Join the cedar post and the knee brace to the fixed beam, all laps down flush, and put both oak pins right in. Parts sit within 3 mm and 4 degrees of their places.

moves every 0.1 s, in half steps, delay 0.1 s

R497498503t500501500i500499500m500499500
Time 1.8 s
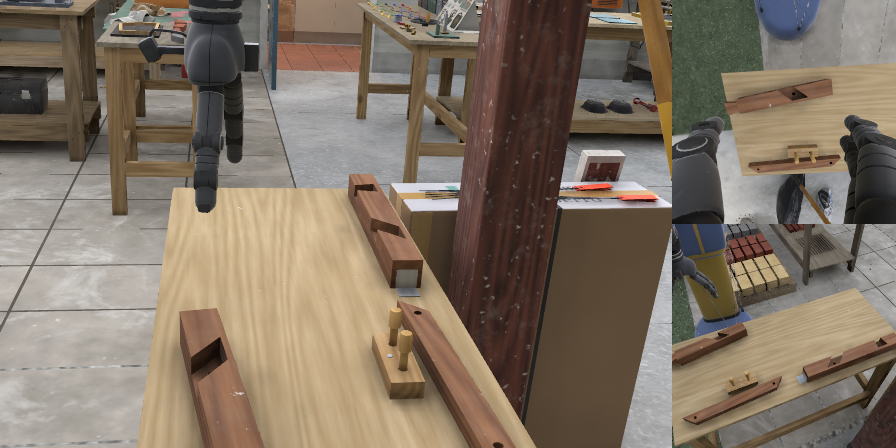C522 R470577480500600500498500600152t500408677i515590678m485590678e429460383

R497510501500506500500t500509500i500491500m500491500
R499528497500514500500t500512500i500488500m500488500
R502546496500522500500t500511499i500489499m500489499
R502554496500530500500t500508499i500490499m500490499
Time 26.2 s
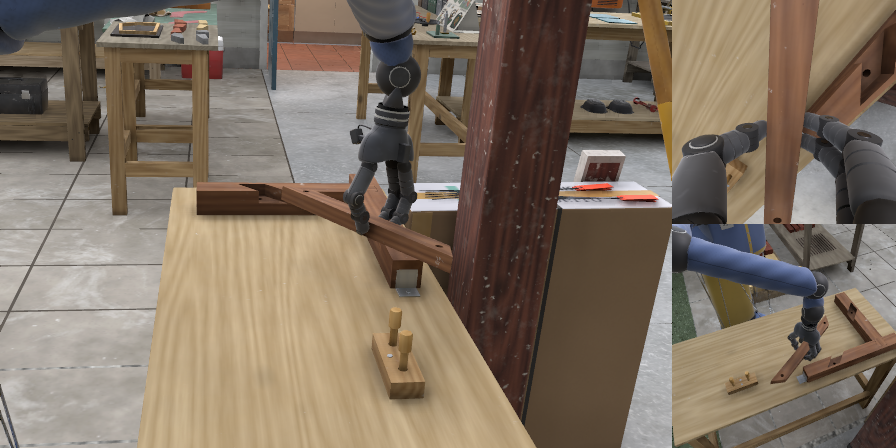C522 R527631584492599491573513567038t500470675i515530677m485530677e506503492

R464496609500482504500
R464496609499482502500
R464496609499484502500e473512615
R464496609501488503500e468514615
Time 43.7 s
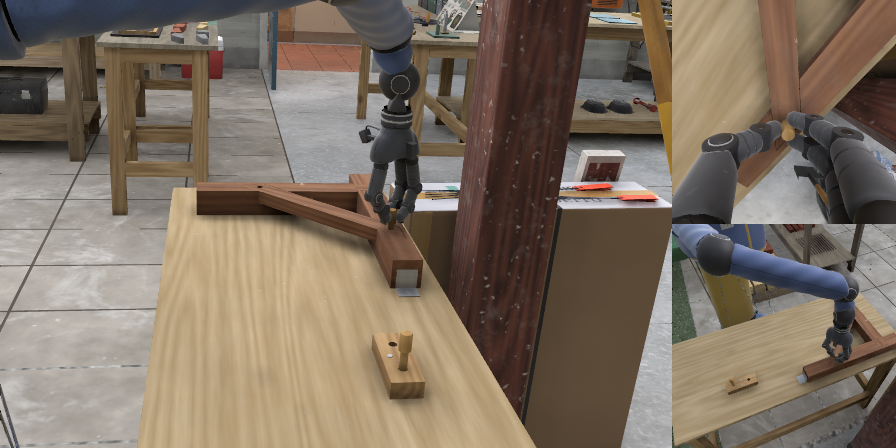C522 R538639617502600501571498570005t500486676i515513678m485515678e503514519

R497512501t500510496
R496506500
hold
R497500501
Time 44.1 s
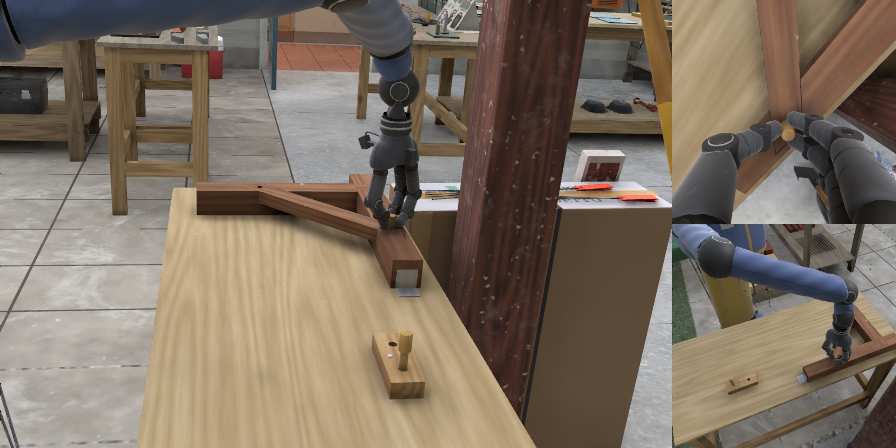C522 R538642617502600501571498570005t500486676i515513678m485515678e503516519

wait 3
Rt500505498i500497499m500495498
R497498501t500499500i500499500m500499500
R497496501t500498500i500502500m500502500
R496494500t500497500i500503500m500503500
R496488500t500497500i500505500m500504500
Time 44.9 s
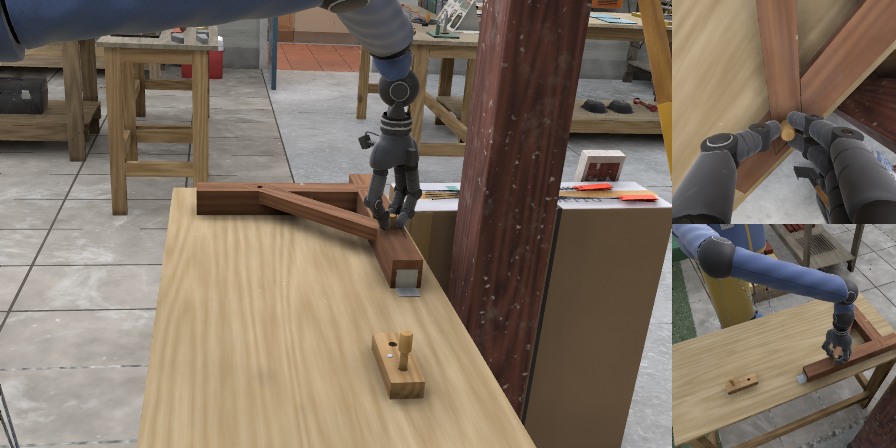C522 R538642617502600501571498570007t500485676i515513678m485515678e503516519

R498478499t500492500i500510500m500508500
R497462497t500492500i500509500m500508500
R497452488i500506500m500505500e497470492
R495450461m500501500e503470467
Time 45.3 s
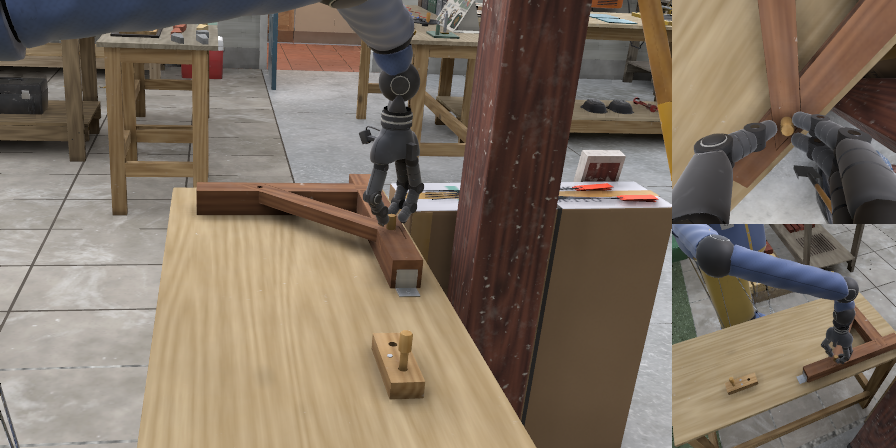C522 R538638616502600501571498570022t500478676i515522678m485523678e503514518

R495456430e510472437
R495474404499498502500
R495488395499496502500
R494498391499496502500e510494404
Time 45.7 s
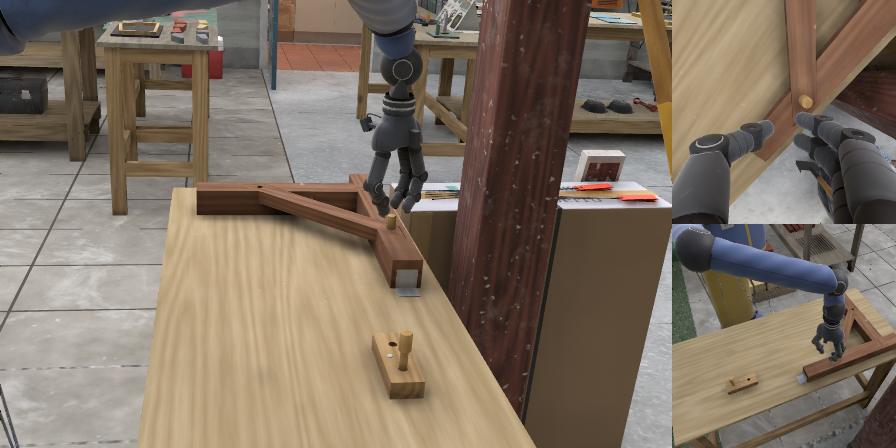C522 R538630603502600501571497571027t500475676i515524678m485524678e505507504

R494498393497494501500e506494405
R492498392497494501500e502494405
R493498390497494501500e498494403
R495496389499492502500e495496400
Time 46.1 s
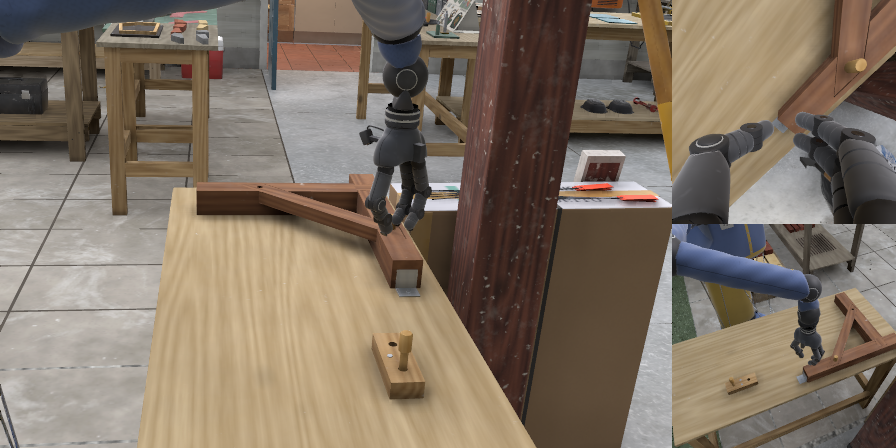C522 R537630580502600501568498573027t500475676i515524678m485524678e507505482

R494496391499492502500e493500405
R494498391497494501500e488500406
R494496393497494501500e484502404
R494498391499492502500e481502407
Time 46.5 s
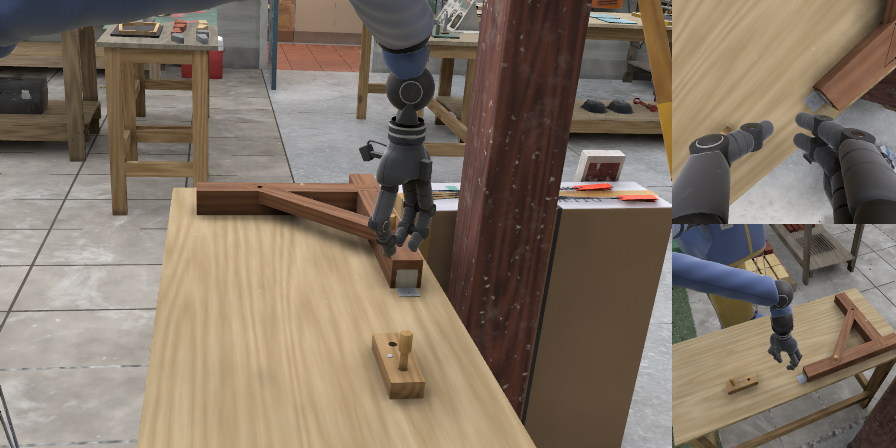C522 R537630559502600501564498577027t500475676i515524678m485524678e505503460

R493498388499492502500
R493496390497494501500
R493498390497494501500
R495496394e468508412
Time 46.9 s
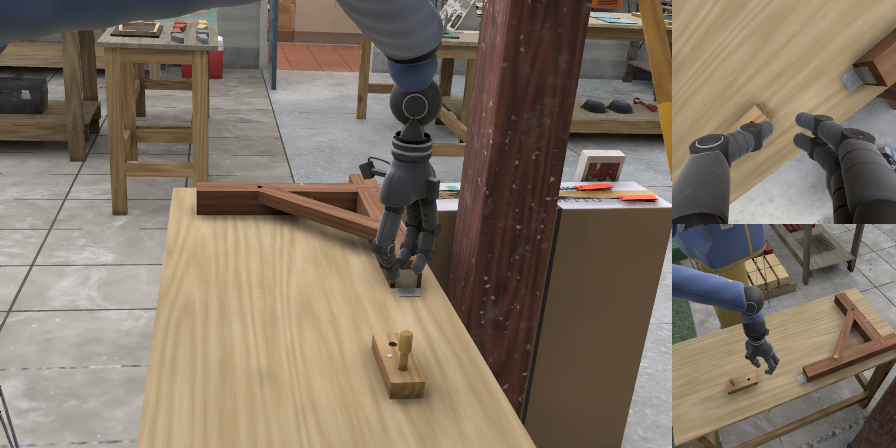C522 R536630533501600501560499580027t500475676i515524678m485524678e500503438

R494496393499496502500e465506415
R492496401
R494496413497498501500
R495498430
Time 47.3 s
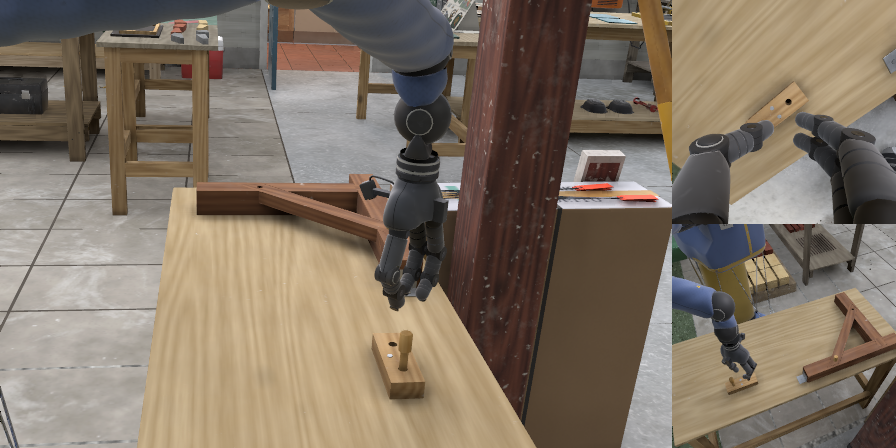C522 R536630510500600501557499582027t500475676i515524678m485524678e492505418

R496498453
R497498477
hold
R497496501
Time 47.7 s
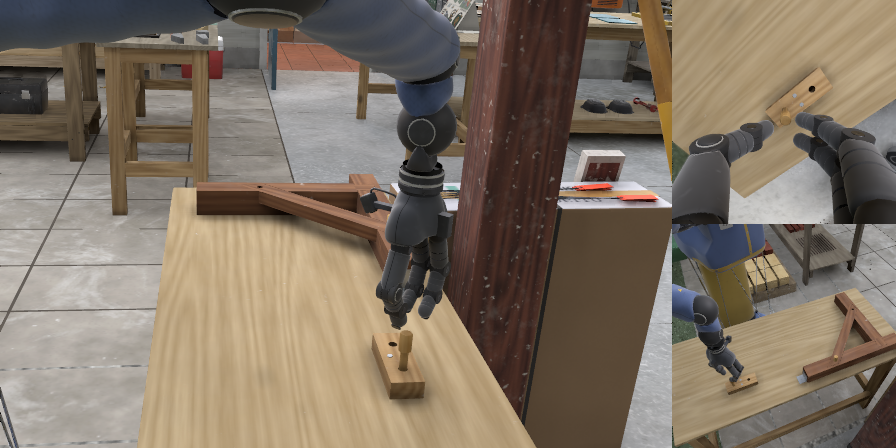C522 R535630499500600500557500582027t500475676i515524678m485524678e488507409

hold
hold
hold
hold
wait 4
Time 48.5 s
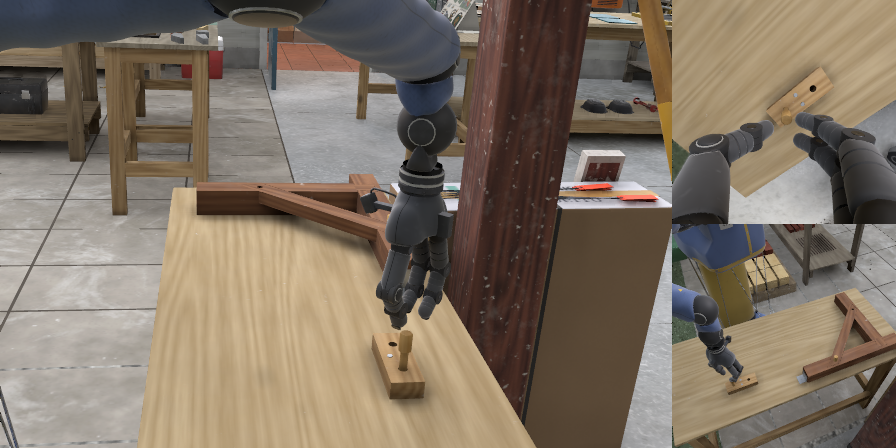C522 R535630499500600500557500582027t500475676i515524678m485524678e488507409

R499496502
hold
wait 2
R496512500e503504503
R496530500e507512505
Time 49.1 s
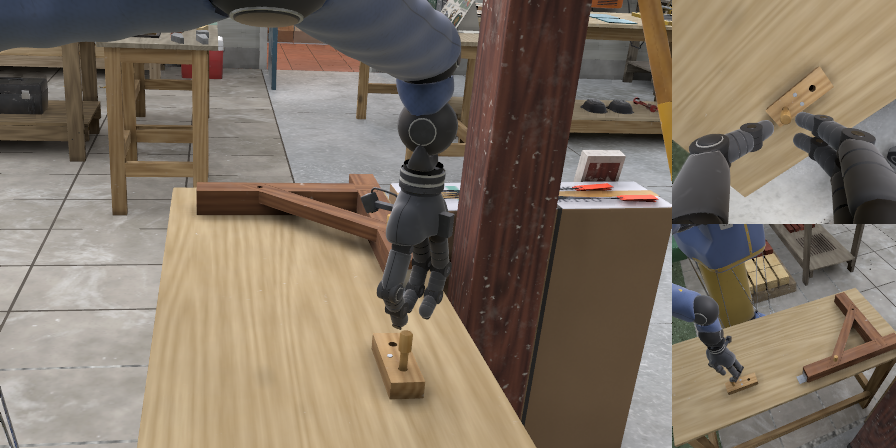C522 R536630499500600500557500582027t500475676i515524678m485524678e488507409

R497540501
R499542502e509536499
R497534501e506538496
R497524501e503534493
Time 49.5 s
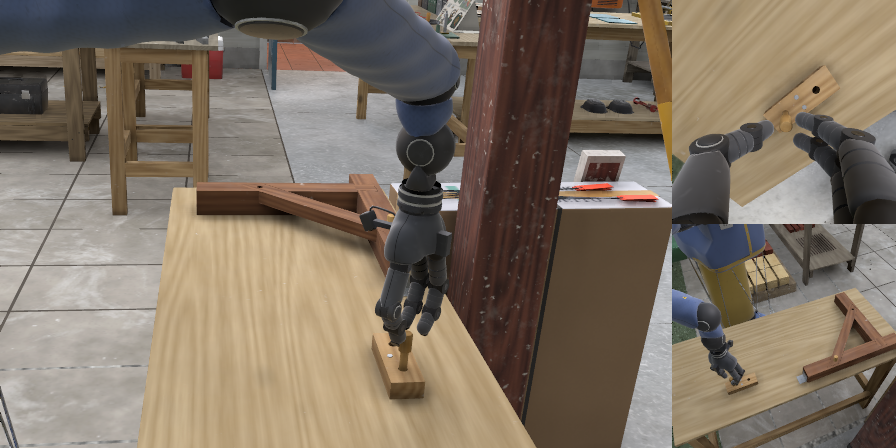C522 R536638499500600499557501582027t500475676i515524678m485524678e490510411

hold
R496500500
hold
hold
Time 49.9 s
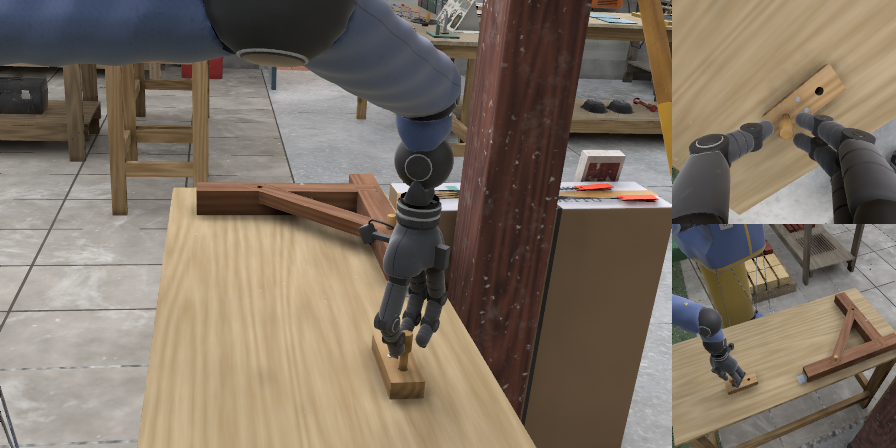C522 R536642499500600500557500582027t500475676i515524678m485524678e490514410

Rt500503500i500496500m500497500
Rt500511500i500489500m500489500
Rt500506498i500495498m500495498
Rt500501500i500498500m500498500
Rt500503501i500496501m500496501
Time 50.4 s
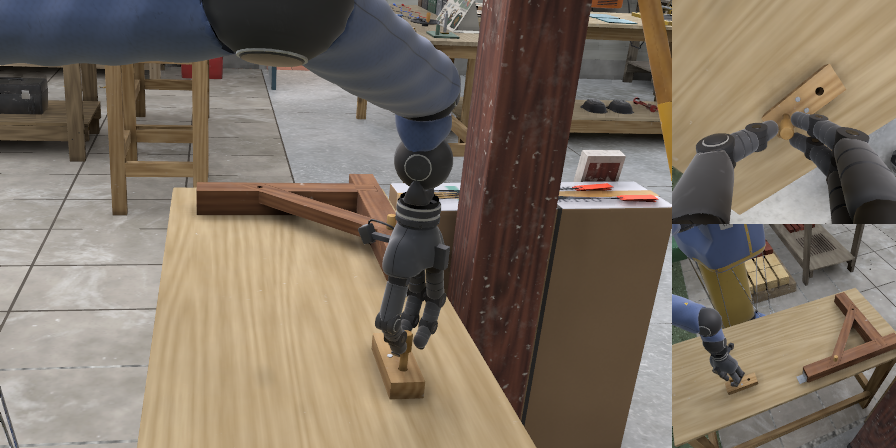C522 R536642499500600500557500582012t500482676i515517678m485517678e490514410

Rt500502501i500498501m500498501
Rt500503500i500495500m500496500
Rt500507497i500494497m500494497
Rt500517492i500486494m500487494
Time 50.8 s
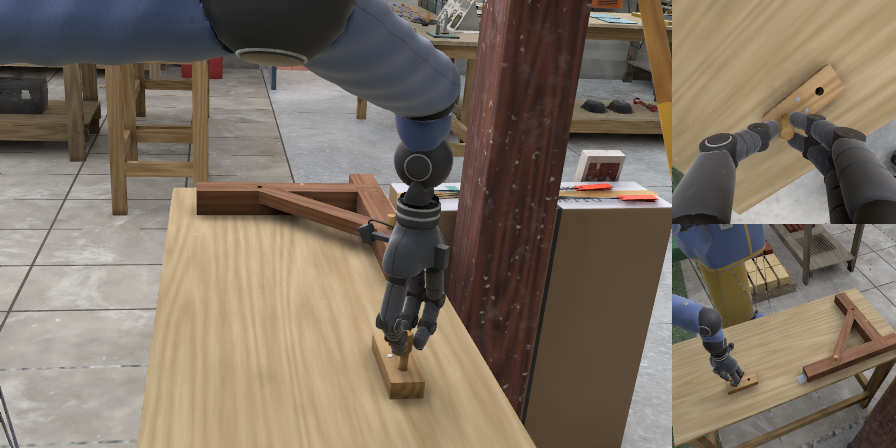C522 R535642499500600500557500582010t500483676i515515678m485516678e490514410

Rt500523489i500482492m500483493
R497496501t500520490i500484493m500485494
R497486501t500519491i500484493
R497474501t500518491
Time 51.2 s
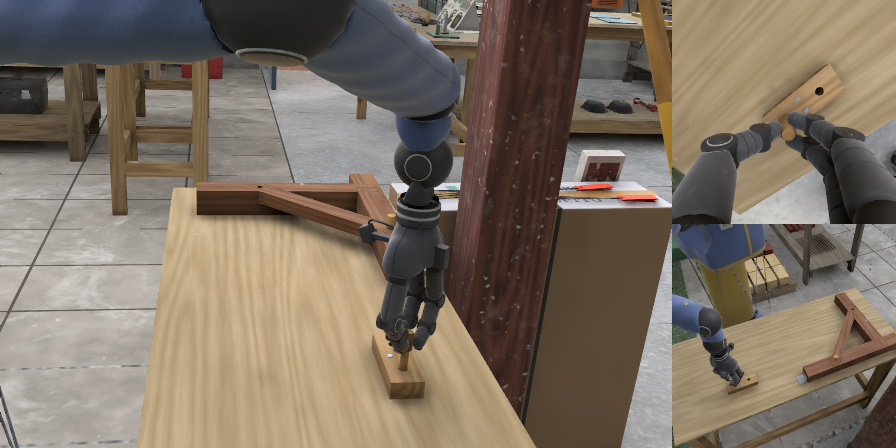C522 R536642499500600500557500582004t500487675i515513677m485513677e490514410

R497468501t500517492i500485494m500487495
R497464501
R497454501
R497444501t500516492
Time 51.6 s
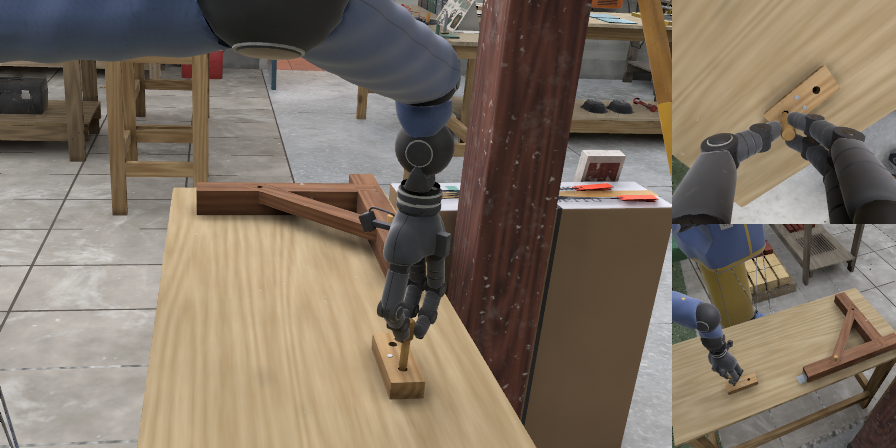C522 R535636499500600500557500582004t500487675i515513677m485513677e489513409

R497446503i500486494m500488495
R497454503t500516493e494482498
R497472501e497486501
hold
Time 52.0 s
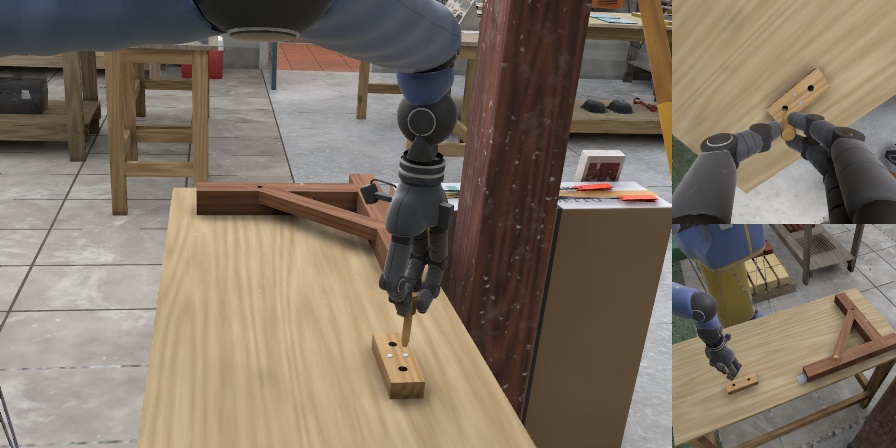C522 R535626499500600500557500582004t500487675i515513677m485513677e488509407

hold
hold
R491496522
R481496544t500515493i500487495m500489496
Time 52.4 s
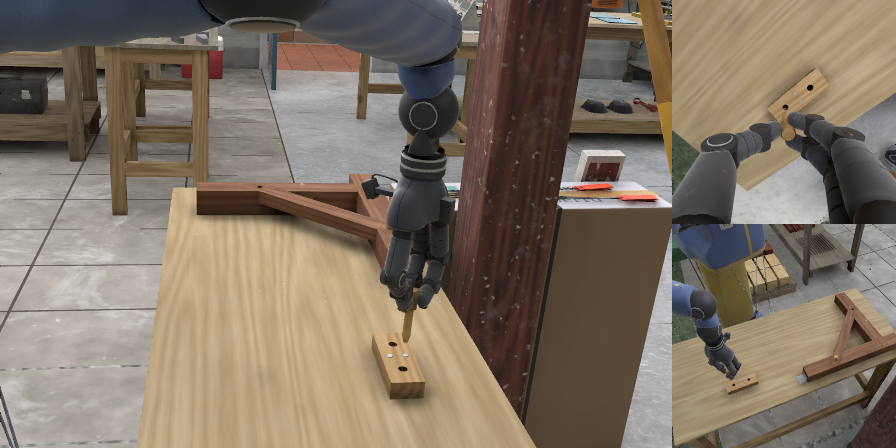C522 R536625499500600500557500582004t500486675i515513677m485513677e487508408

R473496569
R466496584e529492554
R460496598502500501500e532486568
R457496606e533492571
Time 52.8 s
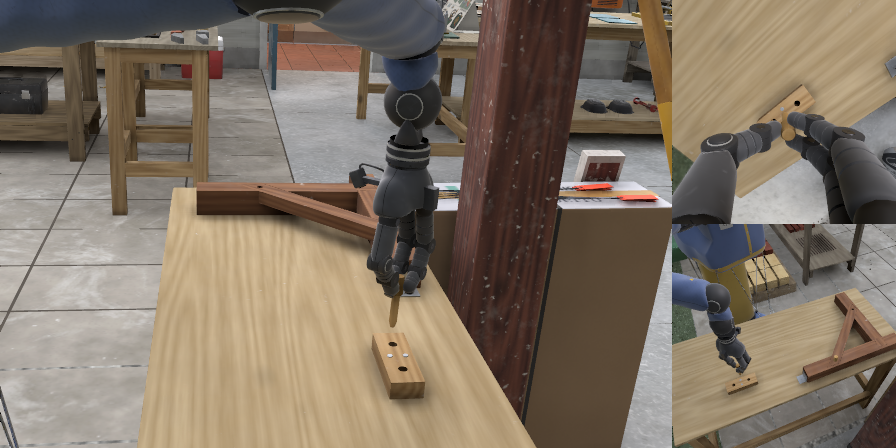C522 R531625512500600499557500582004t500486675i515513677m485513677e492506417

R456498607503500499500t500514494e532496577
R457498606e531494581
R456496607e529496584
R456496607e527498583
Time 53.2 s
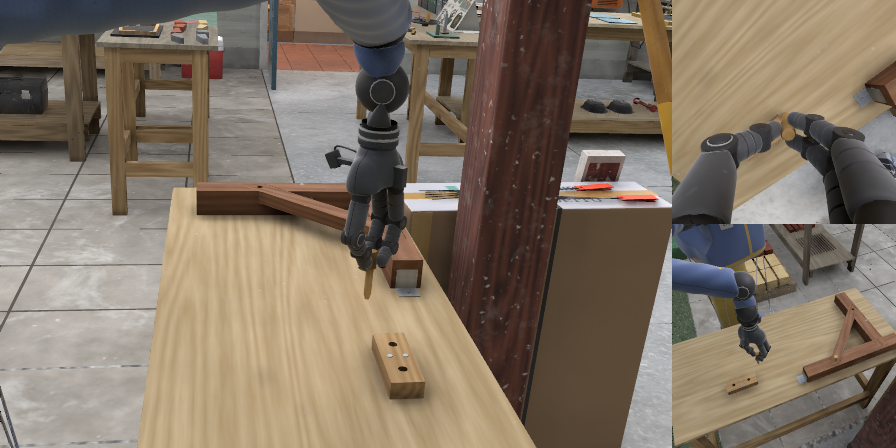C522 R523625531500600500557500582004t500486675i515513677m485513677e499503434

R456496607503500499500e525502589
R457496606e522500592
R456496607e518500595
R456498607e515502591
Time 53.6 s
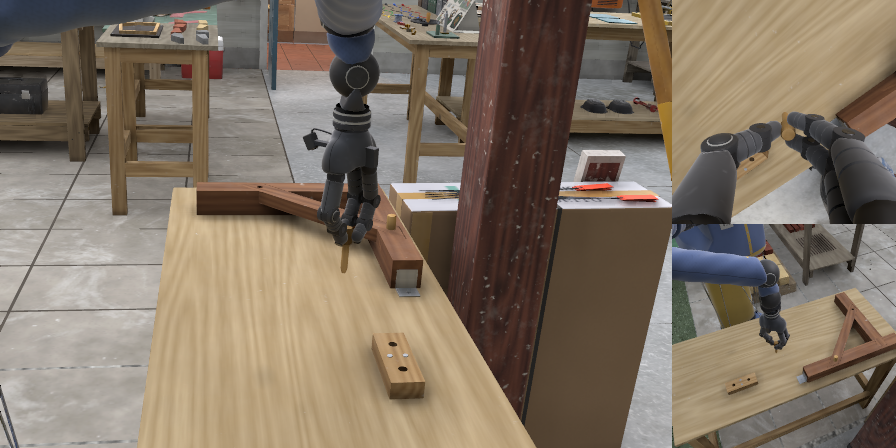C522 R513625556501600501557499582004t500486675i515513677m485513677e504502455

R456498607503500499500t500513494i500488495m500490496e512504594
R457496606e508504593
R457496606e505504596
R458498608503500499500e501508598
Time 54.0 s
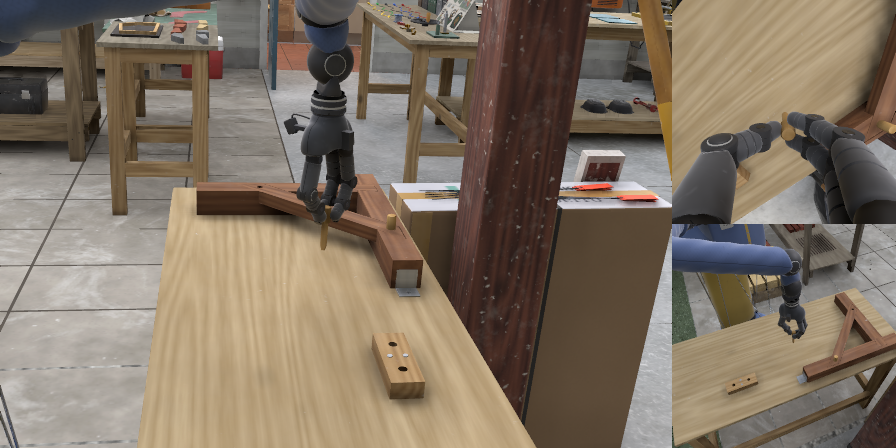C522 R504625579501600501557498582004t500486675i515513677m485513677e506501477

R456496607e497508599
R457498606e492508599
R457496606503498499500e488508599
R456496607e485512600
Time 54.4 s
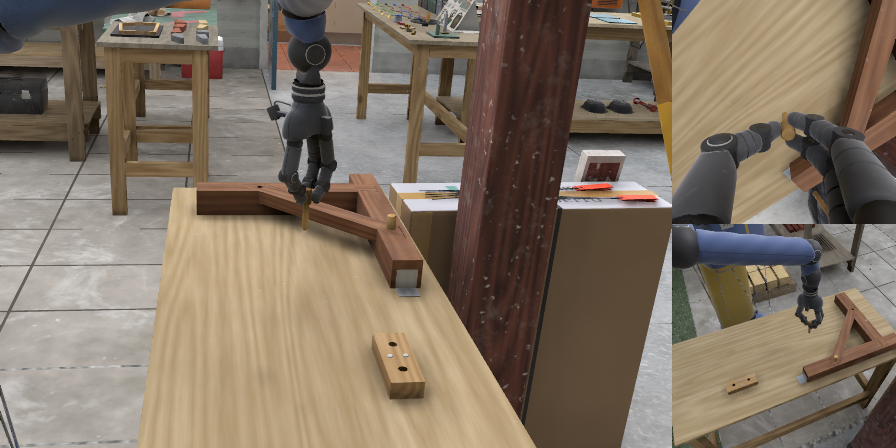C522 R495625602502600502557498582004t500486675i515513677m485513677e505502499

R457496606503500499500e482512599
R457498606e477512599
R456498607e473512599
R456498607503500497500e468514600
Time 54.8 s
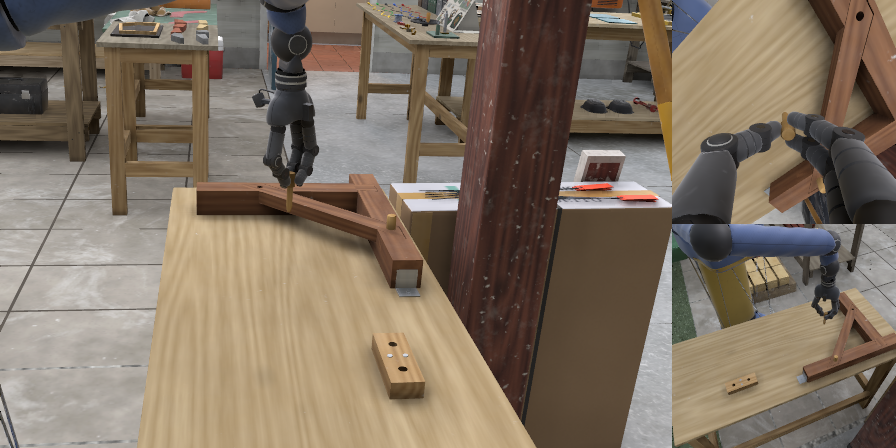C522 R486625624502600503557497582004t500486675i515513677m485513677e500503521

R457496606e464514600
R457496606e458512597
R457498606
R459500602
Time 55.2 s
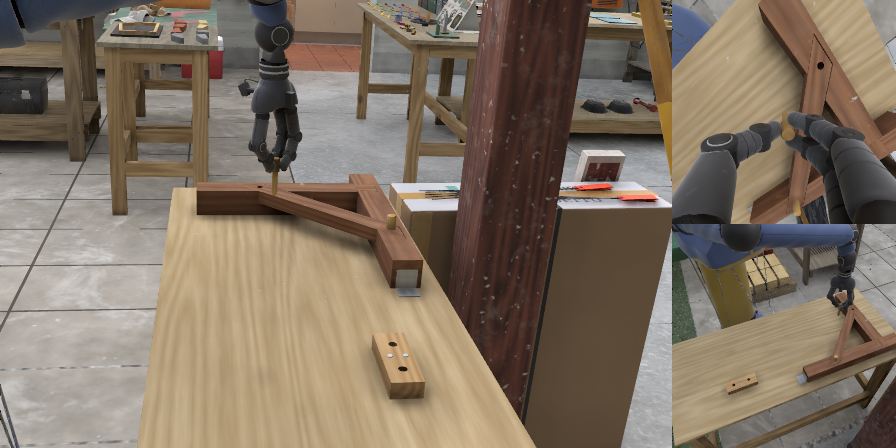C522 R477624647503600503557496582004t500486675i515513677m485513677e491505542

R464502589
R469506572e459516570
R479510550
R487510531
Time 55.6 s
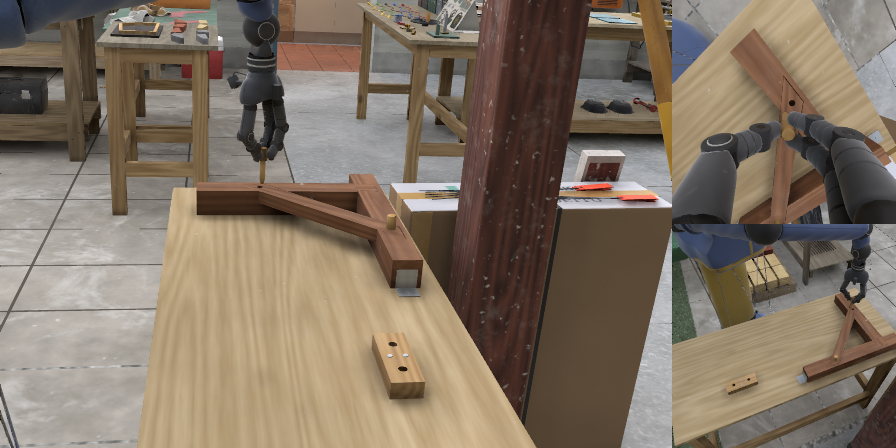C522 R469626666502600503557496582004t500486675i515513677m485513677e482508560

R494508515
hold
hold
hold
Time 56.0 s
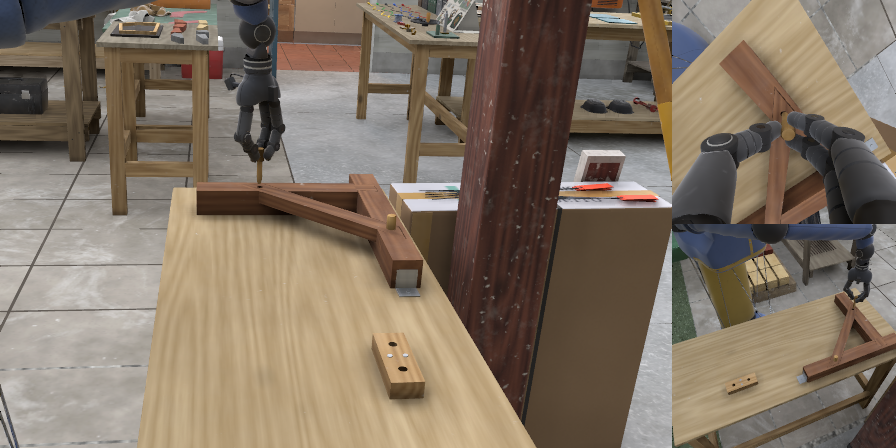C522 R468628670503600504557495582004t500486675i515513677m485513677e479510564

hold
R496498498
hold
R497498497
hold
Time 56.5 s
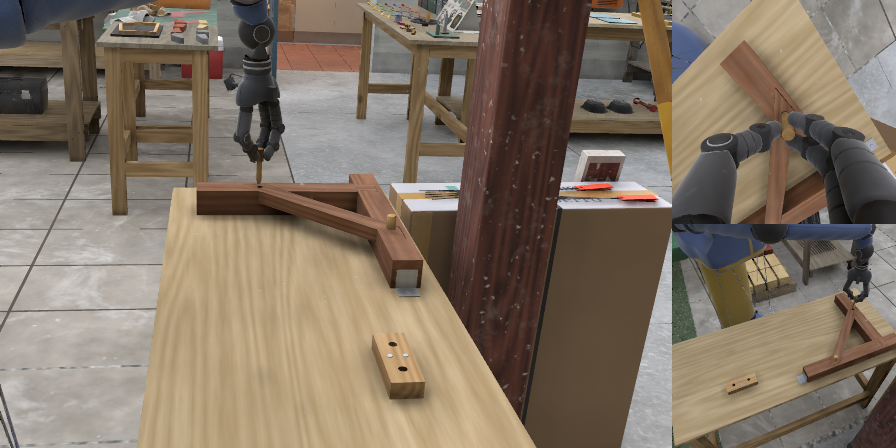C522 R468628670503600504557495582004t500486675i515513677m485513677e479510563

hold
hold
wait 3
R498500499498500499500
R500502500
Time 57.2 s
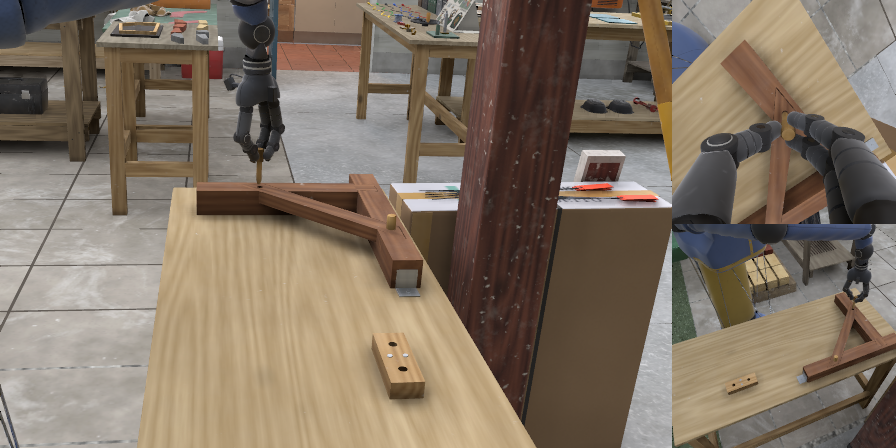C522 R468628670503600504557495582004t500486675i515513677m485513677e479510563

R499504502
R498506499
R498510499
R498514499
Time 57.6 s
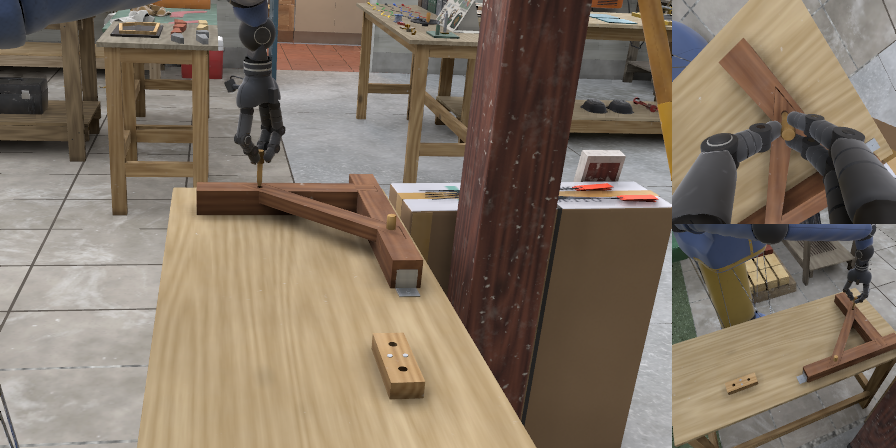C522 R468629670503600503557496582004t500486675i515513677m485513677e479510564

R497520501
R497524501
R497526501
R498526499
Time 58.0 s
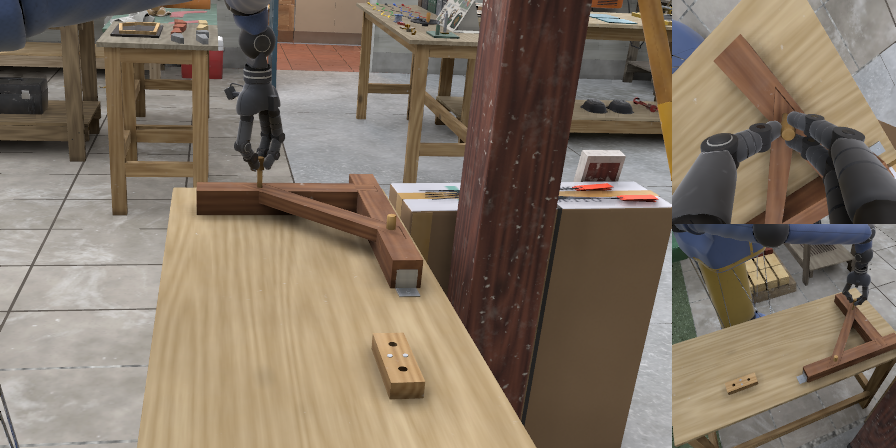C522 R468633670503600503557496582004t500486675i515513677m485513677e479514564

R496528498e499520506
R496528498e499520508
R497522501e496516509
R497518501
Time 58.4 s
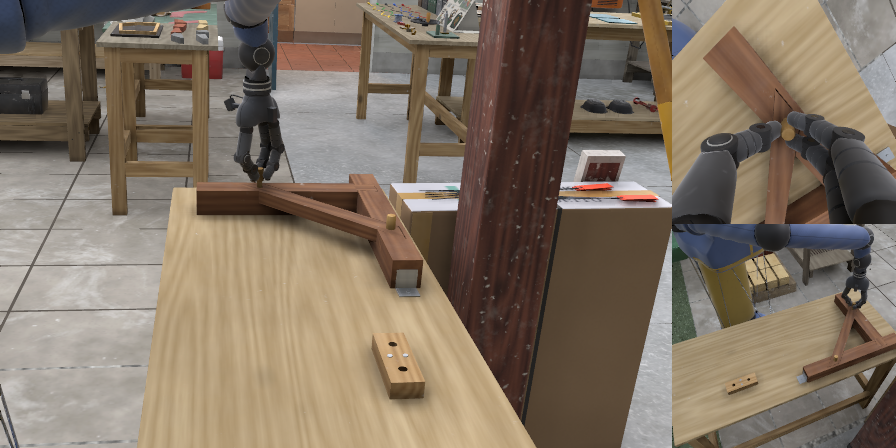C522 R468640670503600503557496582004t500486675i515513677m485513677e479517565

R498512499
R498506499
hold
hold
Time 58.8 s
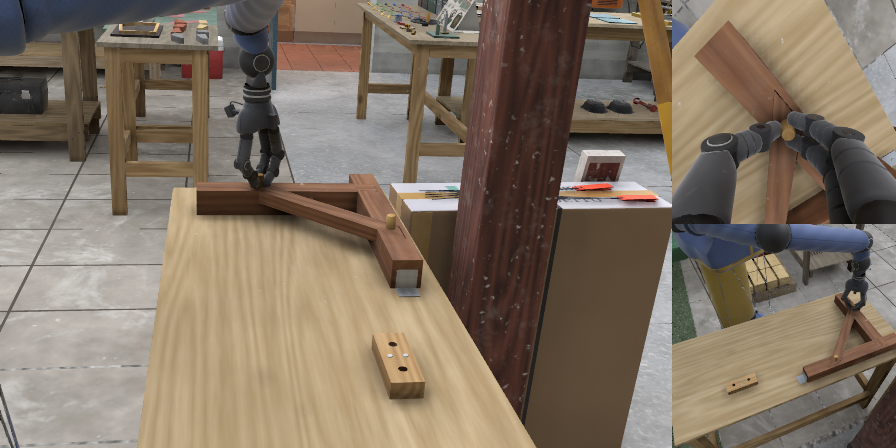C522 R468642670503600503557495582004t500486675i515513677m485513677e479519566

hold
Rt500507497i500494498m500495498
Rt500500501i500499500m500499500
R497498501t500498500i500502500m500502500
R497496501t500497500i500503500m500503500
R496490498t500497499i500504500m500504500
R496478498t500492500i500509500m500509500
R498460499t500484501i500517500m500519500
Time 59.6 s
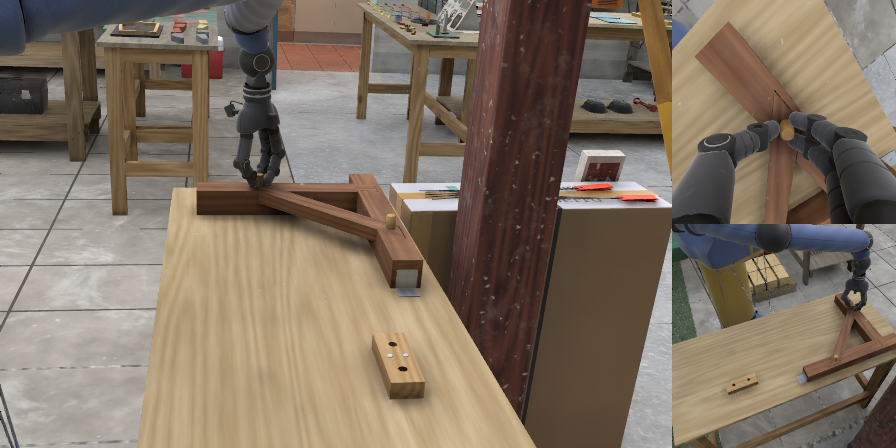C522 R468642670503600503557495582011t500483676i515516678m485516677e479518566

R496442498t500478501i500522500m500525500
R489422491m500518500e498452488
R479408482t500490500m500509500
R471406472t500496500
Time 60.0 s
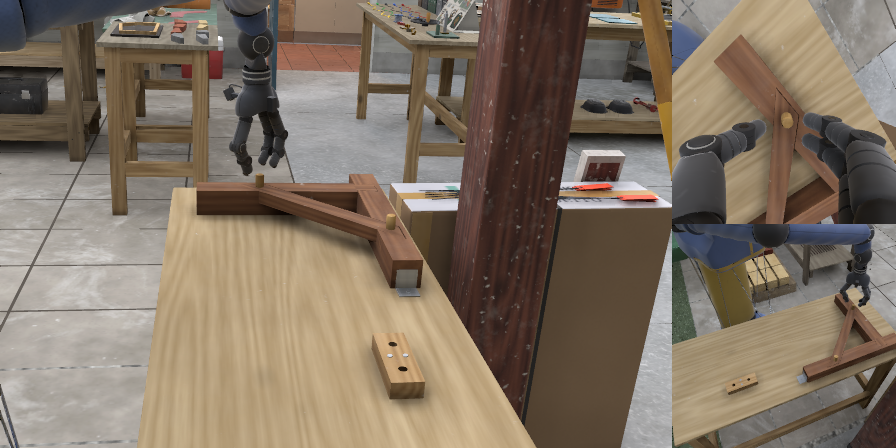C522 R467631669503600504557495582053t500462677i515537678m485538678e480511563

R465416465m500500501e503446473
R466434468e496442479
R473452476e488442486
R484474487e491468496
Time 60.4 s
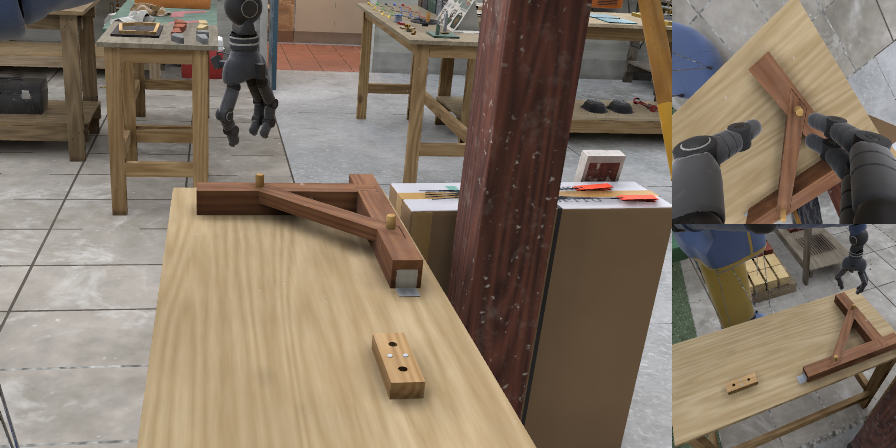C522 R461613662504600504557494582060t500459677i515540678m485541678e480498557

Re495492502
hold
hold
hold
